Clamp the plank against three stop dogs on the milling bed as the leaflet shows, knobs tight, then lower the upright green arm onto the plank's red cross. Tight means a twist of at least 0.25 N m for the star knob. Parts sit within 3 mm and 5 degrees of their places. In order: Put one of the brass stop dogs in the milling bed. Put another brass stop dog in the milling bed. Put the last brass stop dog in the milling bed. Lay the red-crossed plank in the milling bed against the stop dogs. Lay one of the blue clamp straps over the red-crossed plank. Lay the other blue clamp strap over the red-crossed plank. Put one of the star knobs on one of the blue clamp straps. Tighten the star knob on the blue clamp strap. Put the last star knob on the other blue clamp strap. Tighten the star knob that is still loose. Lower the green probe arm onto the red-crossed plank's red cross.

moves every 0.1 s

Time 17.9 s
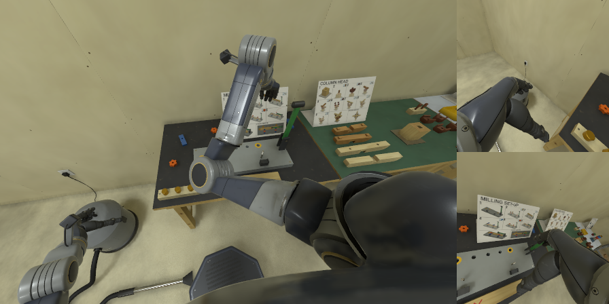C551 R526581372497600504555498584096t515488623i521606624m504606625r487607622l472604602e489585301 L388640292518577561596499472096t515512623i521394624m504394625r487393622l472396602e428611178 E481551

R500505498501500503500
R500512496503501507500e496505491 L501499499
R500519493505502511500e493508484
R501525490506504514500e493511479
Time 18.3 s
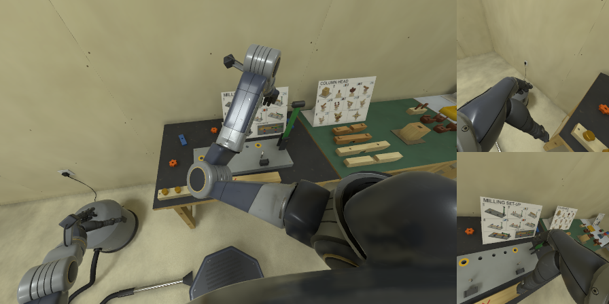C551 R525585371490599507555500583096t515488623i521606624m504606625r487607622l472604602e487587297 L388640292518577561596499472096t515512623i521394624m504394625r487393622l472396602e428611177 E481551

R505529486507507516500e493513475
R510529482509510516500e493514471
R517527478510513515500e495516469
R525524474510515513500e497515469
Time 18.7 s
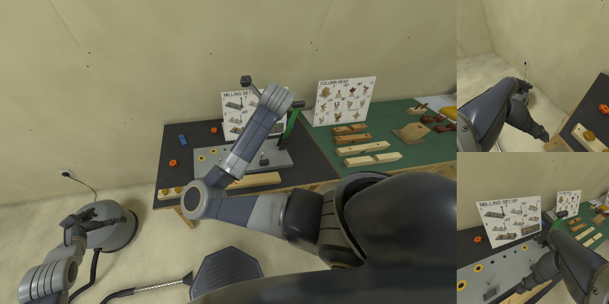C551 R528599364466591524567505574096t515488623i521606624m504606625r487607622l472604602e484594285 L388640292518577561596499472096t515512623i521394624m504394625r487393622l472396602e428611178 E481551

R531518471510516511500e499514471
R534511469510516508500e501514472
R534504471510515504500e502512475
R531499475509513502500
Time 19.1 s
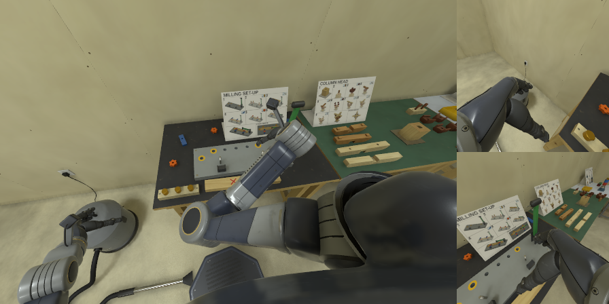C551 R541604352464581547582503557096t515488623i521606624m504606625r487607622l472604602e484600273 L388640292518577561596499472096t515512623i521394624m504394625r487393622l472396602e428611178 E481551

R524497480507510501500
R516497487504506500500 L501499500
R508499493501503500500
hold
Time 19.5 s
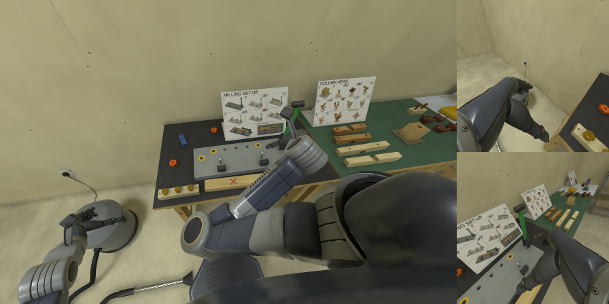C551 R549602347469577556588500548096t515488623i521606624m504606625r487607622l472604602e485602269 L388640292518577561596499472096t515512623i521394624m504394625r487393622l472396602e427612178 E481551

hold
hold
hold
R502499499
hold
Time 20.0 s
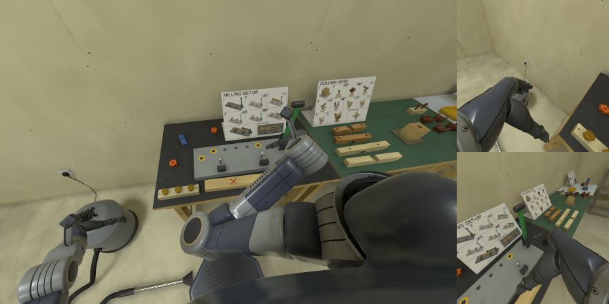C551 R549602347469577556588500548096t515488623i521606624m504606625r487607622l472604602e485602269 L388640292518577561596499472096t515512623i521394624m504394625r487393622l472396602e428612178 E481551

R502500499
hold
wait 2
B501498499
B505492498
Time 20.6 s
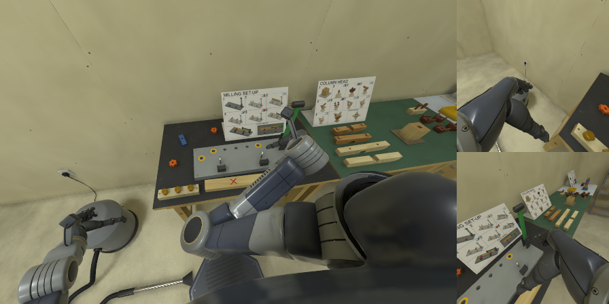C551 R549602347469577556588500548096t515488623i521606624m504606625r487607622l472604602e485602269 L388640292518577561596499472096t515512623i521394624m504394625r487393622l472396602e428612178 E481551

B510483496
B515475493
B520467491
B524460490
